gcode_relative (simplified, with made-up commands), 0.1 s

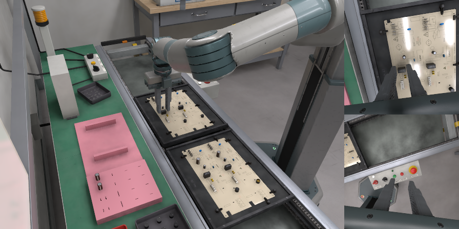R 516 -258 286, 0 0 -100, 2 -100 0, 36. L 572 171 13, 0 0 -100, -88 -47 0, 26. Base. Camera 491 1034 662, 4 -79 -62, -100 -6 1

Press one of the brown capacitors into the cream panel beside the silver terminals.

T2 G91 G1 X3.9 Y9.9 Z10.1 A0.0 B0.0 C0.0 S22.4
